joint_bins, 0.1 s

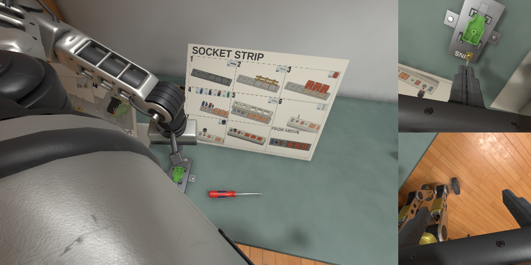R joints 27 105 -4 129 -64 99 -143, 270 -353 1141, 0 0 -100, 0 -100 0, 110. L joints 82 83 -120 142 -130 70 -68, 249 298 879, 11 7 -99, -69 73 -2, 0. Torso joints 466. Base. Head 46 53. Camera 92 53 1331, 42 43 -80, 72 -70 0

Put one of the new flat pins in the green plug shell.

128 128 128 128 128 128 128 255 125 126 126 128 122 127 123 0 128 128 128 128 128 128
